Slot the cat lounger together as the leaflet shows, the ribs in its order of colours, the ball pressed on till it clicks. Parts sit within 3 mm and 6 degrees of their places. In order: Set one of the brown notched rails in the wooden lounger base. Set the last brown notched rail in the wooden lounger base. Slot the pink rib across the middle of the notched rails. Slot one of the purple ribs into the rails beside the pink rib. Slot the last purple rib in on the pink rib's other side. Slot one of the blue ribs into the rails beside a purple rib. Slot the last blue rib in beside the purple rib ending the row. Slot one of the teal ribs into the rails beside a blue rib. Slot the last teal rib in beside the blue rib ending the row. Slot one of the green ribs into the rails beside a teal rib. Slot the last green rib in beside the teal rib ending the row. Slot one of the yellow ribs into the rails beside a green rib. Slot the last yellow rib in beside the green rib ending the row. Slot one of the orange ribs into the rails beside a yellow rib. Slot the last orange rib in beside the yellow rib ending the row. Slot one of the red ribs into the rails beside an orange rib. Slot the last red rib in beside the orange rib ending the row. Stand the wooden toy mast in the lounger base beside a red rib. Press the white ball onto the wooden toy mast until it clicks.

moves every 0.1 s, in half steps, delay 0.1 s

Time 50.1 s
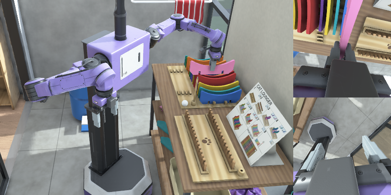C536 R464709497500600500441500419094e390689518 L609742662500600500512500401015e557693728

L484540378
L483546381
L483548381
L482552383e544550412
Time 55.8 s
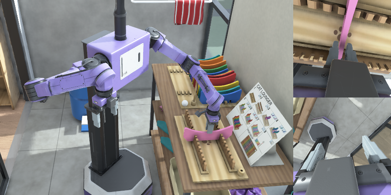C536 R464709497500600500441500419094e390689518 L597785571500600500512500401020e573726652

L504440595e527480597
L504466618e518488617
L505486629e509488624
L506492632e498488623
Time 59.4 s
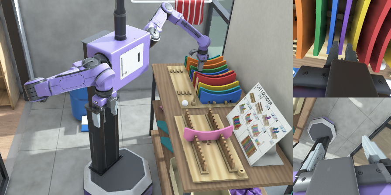C536 R464709497500600500441500419094e390688518 L604778724500600500512500401020e535678738

L566558507
L576566508
L576568508
L567564509
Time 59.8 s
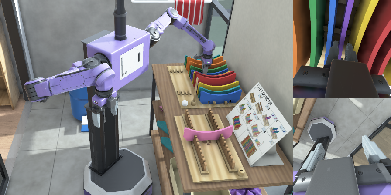C536 R464709497500600500441500419094e390688519 L615788725499600499512499401020e546687735

L551556506
L535544504
L518526502
hold
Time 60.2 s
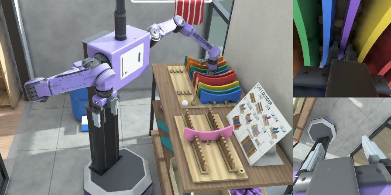C536 R464709497500600500441500419094e390688519 L625799726499600499512499401020e556697729

L502502501
hold
hold
L500500500500500500487
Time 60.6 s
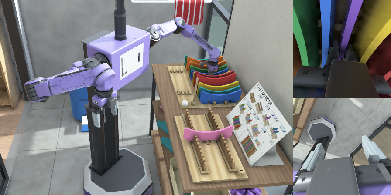C536 R464709497500600500441500419094e390688518 L626800726500600500512500401020e556698728

hold
hold
hold
L500494500
L500472500
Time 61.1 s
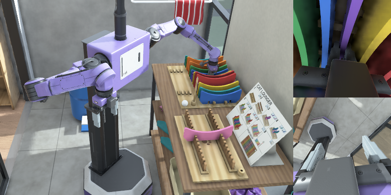C536 R464709497500600500441500419094e390688518 L626800726500600500512500401015e556698728

L501444498
L500410500
L498388499
L498374499
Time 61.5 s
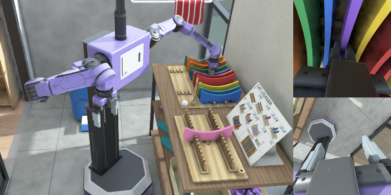C536 R464709497500600500441500419094e390688518 L626792726500600500512500401015e553694731

L498374495e464460519
L494382475
L490394450
L484414420
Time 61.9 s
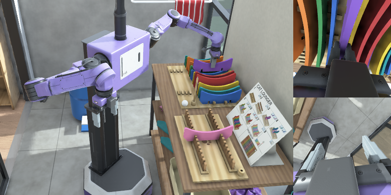C536 R464709498500600500441500419094e390688518 L625769725500600500513500401015e546687735

L479430399
L475444385
L476450383
L476452383
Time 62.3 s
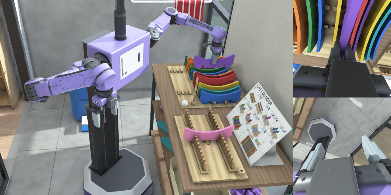C536 R464709497500600500441500419094e390688518 L622755709500600500513500401015e544685736

L477454381
L477456381
L475460380
L475464380
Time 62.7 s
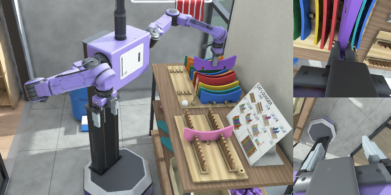C536 R464709498500600500441500419094e390688518 L618747687500600500513500401015e548687734

L476470379
L476484377
L476500377500500500500
L476518379
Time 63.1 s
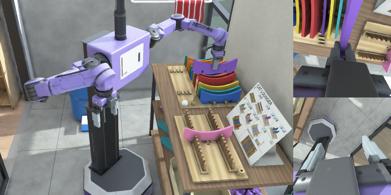C536 R464709497500600500441500419094e390688518 L613741665500600500512500401015e558693728

L475530380
L474540382
L475548385
L477552386
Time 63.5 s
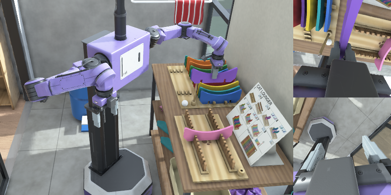C536 R464709497500600500441500419094e390688518 L609746643500600501513501401015e568701716

L477556387
L477556387
L477558387e528544410
L478558388e522544408
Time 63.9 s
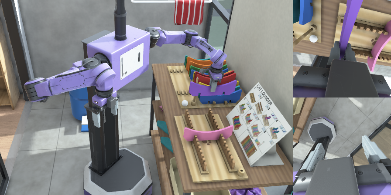C536 R464709497500600500441500419094e390688518 L605756623500600501512501401015e576708701

L476560389e515544404
L478558390e509540403
L478558390e502538399
L478558390e494538398
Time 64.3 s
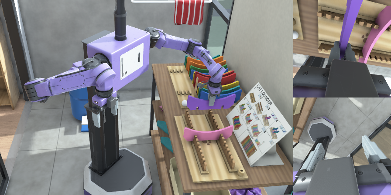C536 R464709497500600500441500419094e390689518 L600766602500600501513501401015e580716683

L478556394e489532400
L481550410e486526414
L486538431e486518433
L493522461
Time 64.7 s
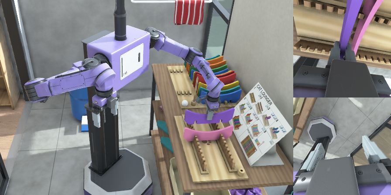C536 R464710497500600500441500419094e390689518 L596776583500600501512501401015e578721665

hold
hold
hold
L502500501
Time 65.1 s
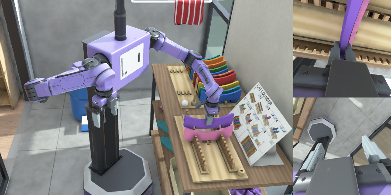C536 R464709497500600500441500419094e390689518 L595779578500600500512500401015e577723660

L501502498
L502510501
L503520503498502499500
L503528503
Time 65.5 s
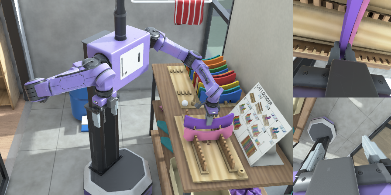C536 R464710497500600500441500419094e390689518 L595780578500600500512500401015e577723660

L501532503
L501534503
L499534504
L499528502e492516499
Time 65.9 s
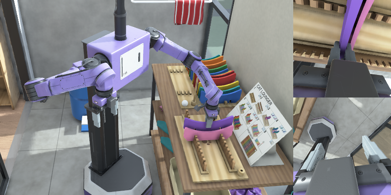C536 R464709497500600500441500419094e390689518 L596785578500600499512499401015e576725660

L501520498
L501512496
L501508496
L501508498
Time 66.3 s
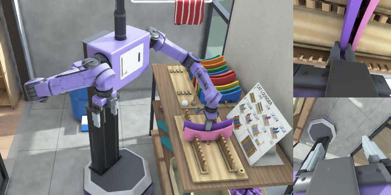C536 R464709498500600500441500419094e390689518 L596789578500600499512499401015e575727659

L502508501
L501510504
L502510507
L501510503
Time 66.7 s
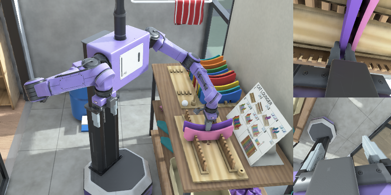C536 R463709497500600500441500419094e390689518 L596790578501600499512499401015e575727659

L502510501
L501516498
L503522499
L502526501
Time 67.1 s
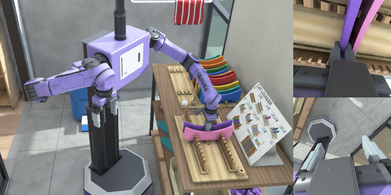C536 R463709497500600500441500419094e390689518 L596792578500600499512499401015e575728659

L502526501
L502516501
L502508501
L502506501
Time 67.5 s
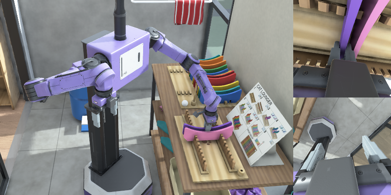C536 R463709498500600500441500419094e390688518 L596795578500600499512499401015e574728659

hold
hold
hold
L502506501500500500510
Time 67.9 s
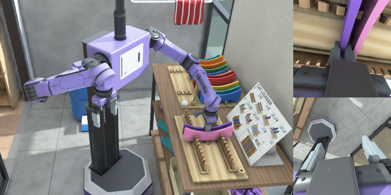C536 R463709497500600500441500419094e390689518 L596795578500600499512499401015e574728659

L502506501500500500505
hold
hold
L497484501e501502503
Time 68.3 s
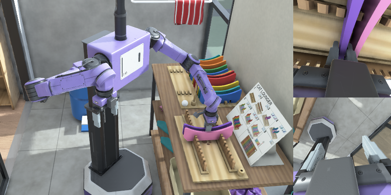C536 R464709497500600500441500419094e390689518 L596796578500600499512499401020e574728659

L499458502e506492506
L501424503e513478511
L503396503e521460512
L503394527e525456532
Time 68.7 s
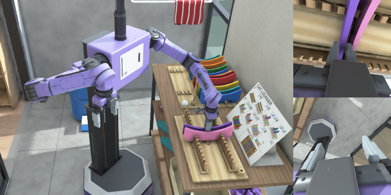C536 R464709497500600500441500419094e390689518 L596787578500600499512499401020e575727660

L504414561e522464563
L508444596e515476595
L510474620e506482615
L512492632e497482622
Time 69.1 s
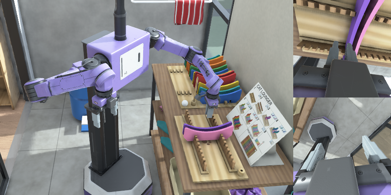C536 R464710497500600500441500419094e390689518 L597772590501600499512499401020e579720670

L512498634e488476623
L512500632e478474620
L510500631e469472616
L510502633
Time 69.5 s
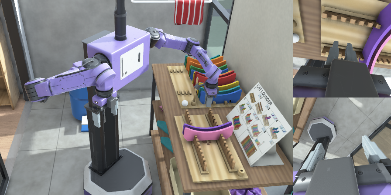C536 R464709497500600500441500419094e390689518 L599772613501600499512499401020e577717692

L512500634
L512500634502500501500
L512500632
L510500631
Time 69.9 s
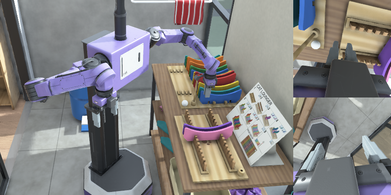C536 R464709498500600500441500419094e390689518 L601771637501600499512499401020e570708713

L510500631
L510498631
L510498631
L513498630e438436544
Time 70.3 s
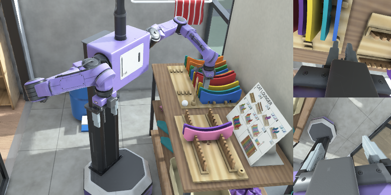C536 R464709497500600500441500419094e390689518 L603771661500600499511499401020e558696727

L513500630e441438534
L511498617502500501500e451446523
L508498596e460462517
L504498565
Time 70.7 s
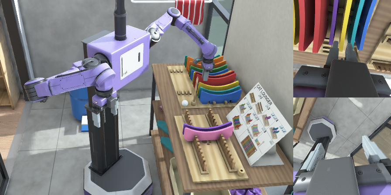C536 R464709498500600500441500419094e390689518 L605771684500600499511499401020e547685734

L503500533
hold
hold
hold
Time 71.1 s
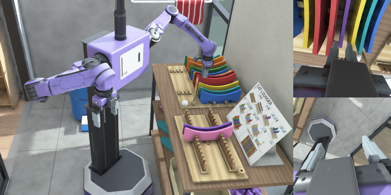C536 R464709497500600500441500419094e390689518 L606771690500600500511500401020e544682735

L516520502
L535540504
L555562507
L568574507
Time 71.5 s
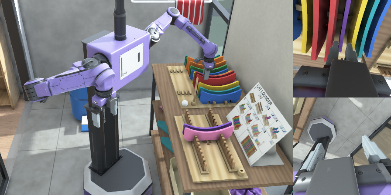C536 R463709497500600500441500419094e390689518 L609775690500600500512500401020e546684734

L571582509500498500500
L571582509
L565574508
L556566505
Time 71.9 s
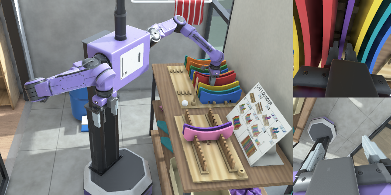C536 R464709497500600500441500419094e390689518 L622790692499600500512500401020e556695729

L543554505
L531542503
L516526502
L506510500501500498500
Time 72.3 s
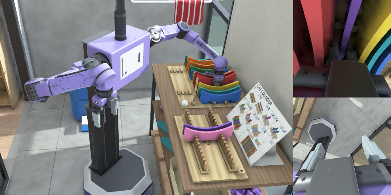C536 R464709497500600500441500419094e390689518 L630800693499600500512500401020e562703723

hold
hold
L500500500
L500500500500500500487
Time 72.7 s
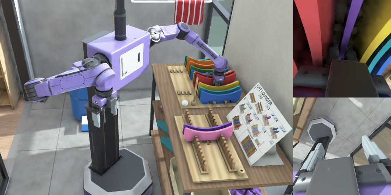C536 R464709497500600500441500419094e390689518 L630800693500600500512500401020e563704722

hold
hold
hold
L500496500
L500472500
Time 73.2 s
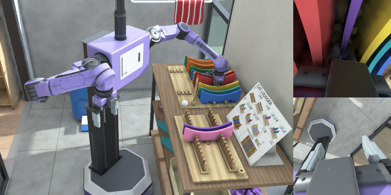C536 R464709497500600500441500419094e390689518 L630800693500600500512500401015e563704722

L500442500
L500408500
L498386499
L498374499
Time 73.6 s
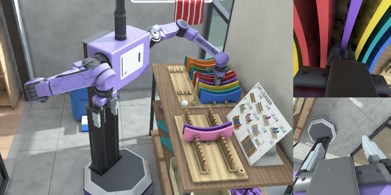C536 R464709497500600500441500419094e390689518 L630789693500600500512500401015e561701724

L498370495
L495374479
L491380459
L485392435
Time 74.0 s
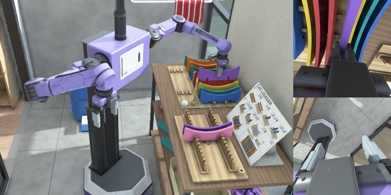C536 R464709498500600500441500419094e390689518 L629766691500600500512500401015e557694728

L480404419
L477416405
L475426398
L472446388
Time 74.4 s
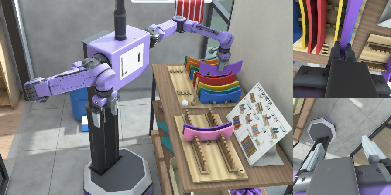C536 R464709497500600500441500419094e390689518 L626749676500600500512500401015e558694727

L470466381
L468488376e548530443
L469502374
L469514374
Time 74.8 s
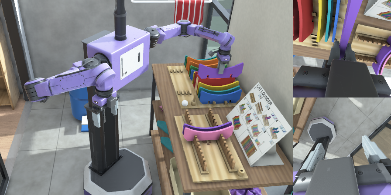C536 R464709498500600500441500419094e390689518 L620743654500600500512500401015e566698719

L470520377
L468526376e544528420
L467528378e538532418
L467530378e534532412
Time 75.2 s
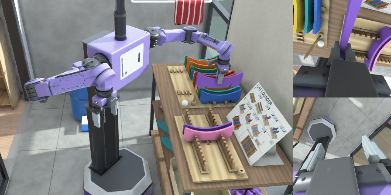C536 R464709497500600500441500419094e390689518 L615747632500600501512501401015e574703706

L469530378e529528408
L469530378e524524402
L469530378e519522399
L467530378e513522394
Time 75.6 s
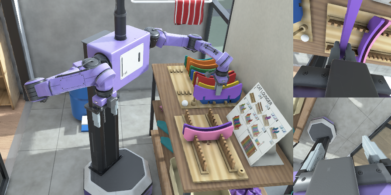C536 R464709497500600500441500419094e390688518 L609752609499600501513501401015e580708689

L470528377e505520391
L470530377e497518389
L469530378e490514390
L469534380e483512388
